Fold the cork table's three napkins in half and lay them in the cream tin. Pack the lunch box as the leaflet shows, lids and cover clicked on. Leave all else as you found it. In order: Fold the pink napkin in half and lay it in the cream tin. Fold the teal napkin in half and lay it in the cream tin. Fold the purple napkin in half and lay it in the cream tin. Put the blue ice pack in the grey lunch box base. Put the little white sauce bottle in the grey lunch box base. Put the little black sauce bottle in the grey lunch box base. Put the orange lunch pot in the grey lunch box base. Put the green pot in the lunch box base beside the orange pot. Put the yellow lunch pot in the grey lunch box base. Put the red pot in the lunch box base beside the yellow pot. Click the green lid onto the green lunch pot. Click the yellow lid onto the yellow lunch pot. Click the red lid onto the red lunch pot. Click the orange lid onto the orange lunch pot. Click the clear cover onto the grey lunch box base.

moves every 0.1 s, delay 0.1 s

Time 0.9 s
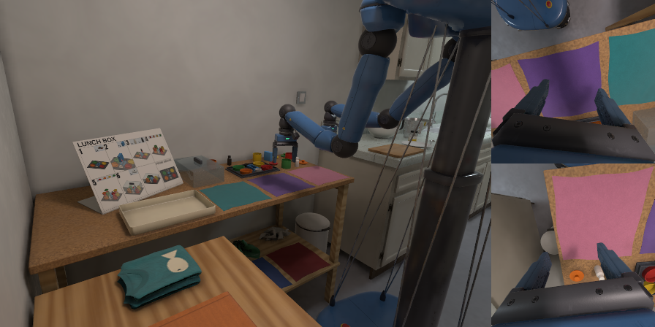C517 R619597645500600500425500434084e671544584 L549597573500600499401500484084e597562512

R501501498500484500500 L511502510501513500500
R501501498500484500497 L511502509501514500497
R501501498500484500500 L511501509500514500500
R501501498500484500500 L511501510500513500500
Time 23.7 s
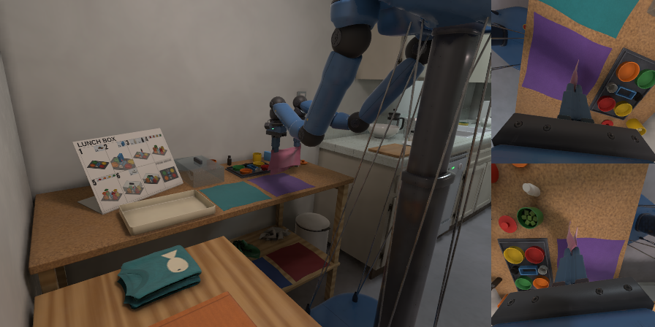C517 R566590623500600500571500430002e627548574 L535590590500600500429500570002e563553518

B514565558
B514565559
B514563557
B514560554
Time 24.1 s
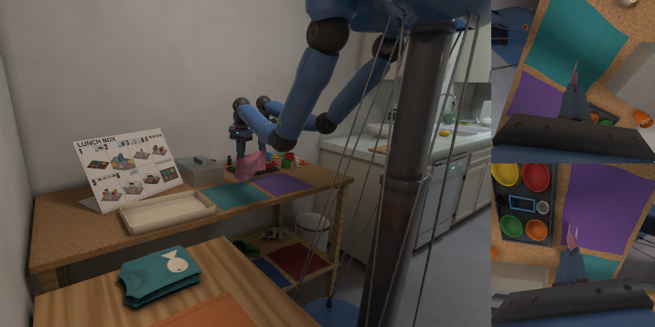C517 R517590596500600500583500444002e586548559 L492590559500600500417500556002e533553493

B512555550
B511549545
B510542539
B509535532
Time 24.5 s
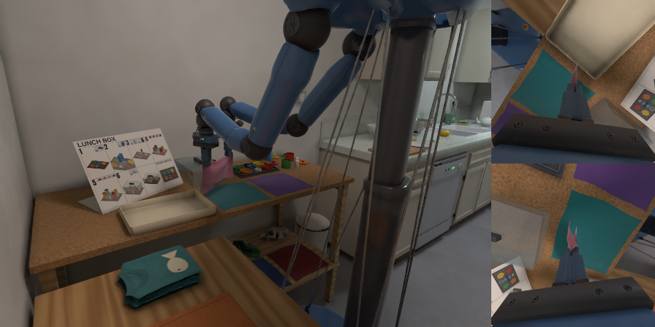C517 R479590566501600500590499457002e553548540 L460591524500600500410500543002e511553466

B507527524
B505518516
B503508508
hold
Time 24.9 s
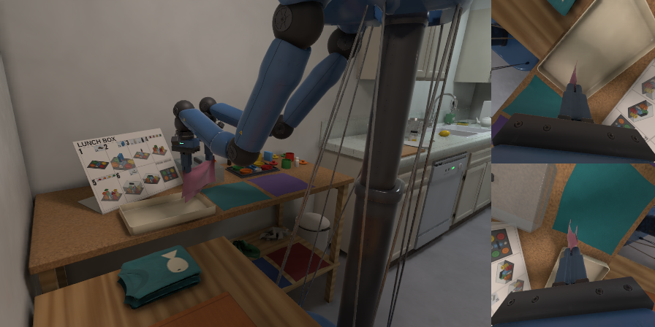C517 R462590548501600500594499465002e538548529 L446590506500600501406500535002e502553452

hold
hold
hold
hold
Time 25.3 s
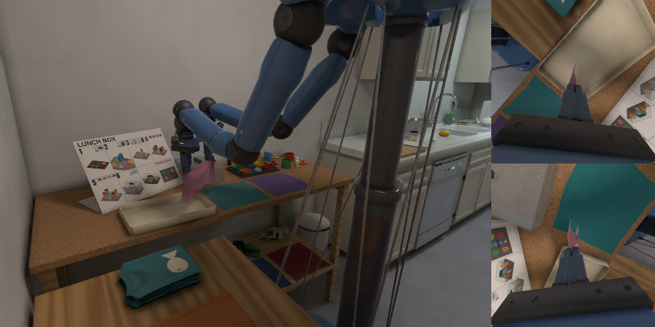C517 R462590549500600500594500465002e537548528 L447590506500600500406500535002e501553452

B500500500
hold
hold
hold
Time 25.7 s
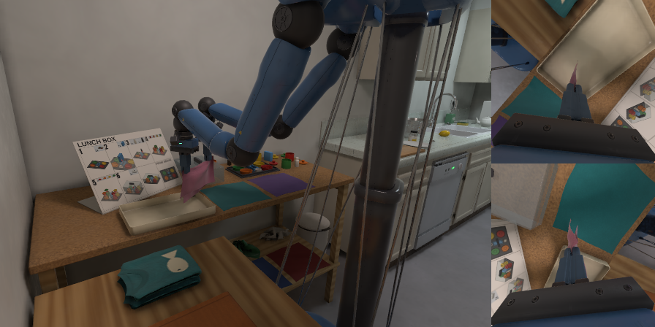C517 R462590548500600500594500465002e537548528 L446590505500600500406500535002e501553452

hold
hold
hold
hold
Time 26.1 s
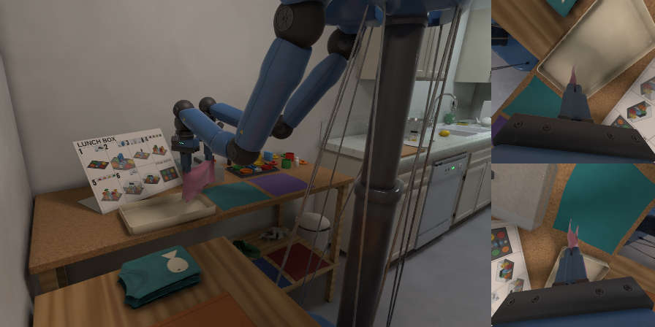C517 R462590549500600500594500465002e538548529 L446590506500600500406500535002e501553452

hold
hold
hold
hold
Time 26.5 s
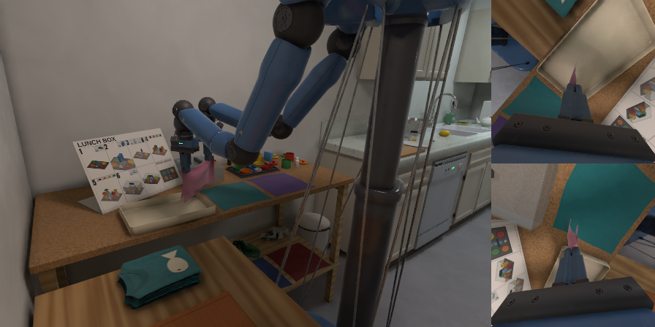C517 R462590548500600500594500465002e537548529 L446590506500600500406500535002e501553452

hold
hold
hold
hold
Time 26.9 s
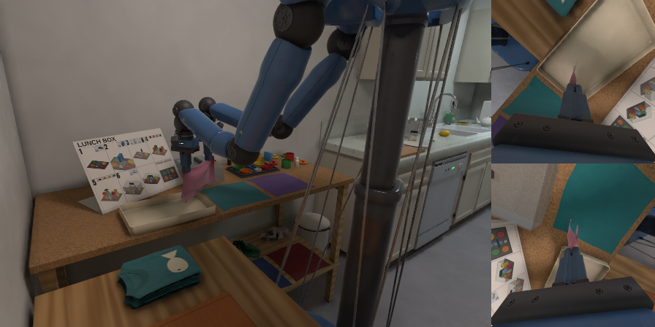C517 R462590549500600500594500465002e538548529 L446590506500600500406500535002e501553452

hold
R501499495501503501500 L496499497500503501500
R500498489501506502500 L491498493501506502500
R499497482501509502500 L486496488502508503500
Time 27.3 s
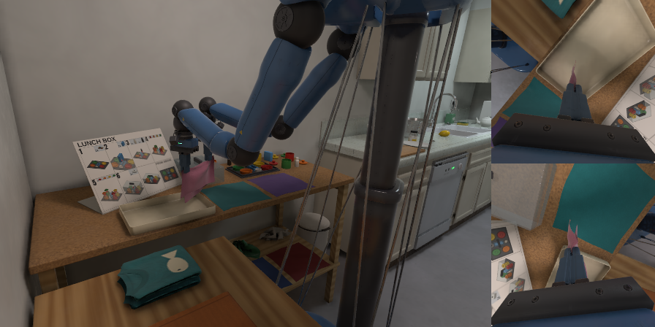C517 R462590547499600501592501462002e538548528 L445590505499600500408499538002e501553452

R499495477502511503500 L483495485502511503500
R498494474503511504500 L482495484502512503500
R497495474502511504500 L482495484502512504500
R497495474502512503500 L481494483502511504500
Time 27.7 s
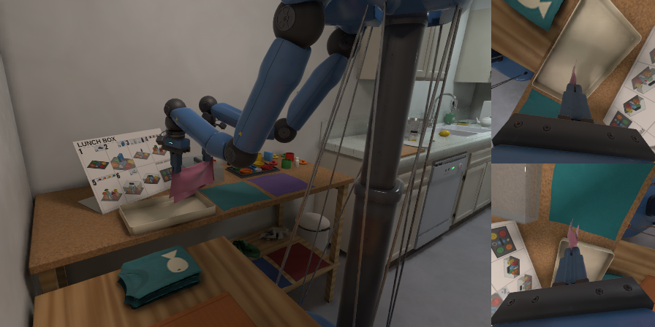C517 R461588537494600504585507448002e540551523 L437588499495600504415493553002e500554449

R496493473502512503500 L481494482502511504500
R494493471503510504500 L480493482503511504500
R492492469504510504500 L479492481504510504500
R491491468504510504500 L480491479504509504500
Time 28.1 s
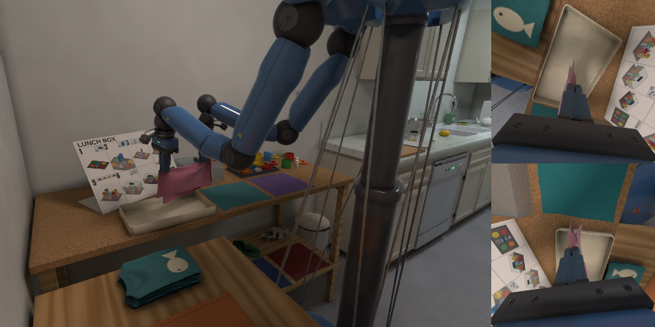C517 R459585524490599510574514434002e541551518 L429585491490599510426486566002e498554445

R491491468503510503500 L481491478504510504500
R493491468503509503500 L483491478503510504500
R495491467504508504500 L486491479503509504500
R497491468503508503500 L490491478503507503500
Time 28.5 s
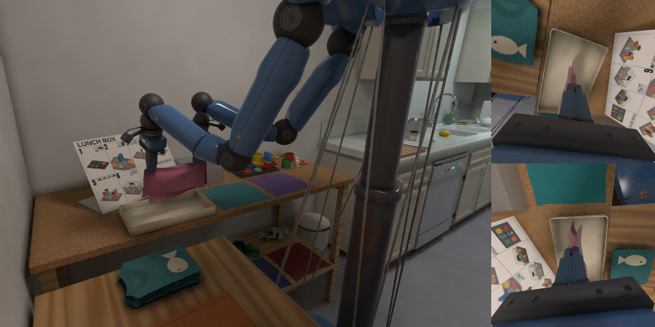C517 R456581510487598517563522425002e539550510 L421581481486598517438478575002e496555440

R499491469503507502500 L493491477503506503500
R501493475502505502500 L496493481503505502500
R501495482501503501500 L498495487502504501500
R500497492 L500497494
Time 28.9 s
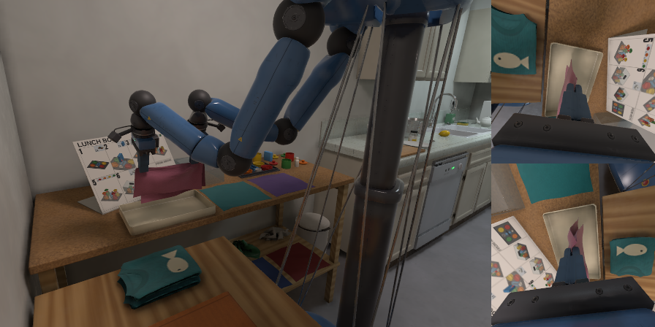C517 R455578497485596523554527421002e537548504 L418578472485596523445472579002e496555435

hold
R501501501500500500500
hold
L500500500
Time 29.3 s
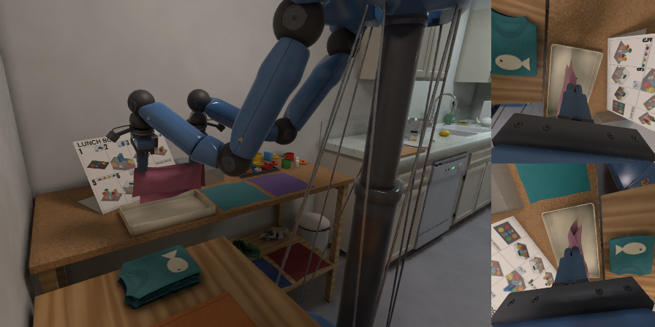C517 R456578496485596523554527420002e537548502 L418578471485596523446472580002e496555435

hold
hold
R500504500e500505500 L500504500e500505500
R500512500e500513500 L500512500e500513500
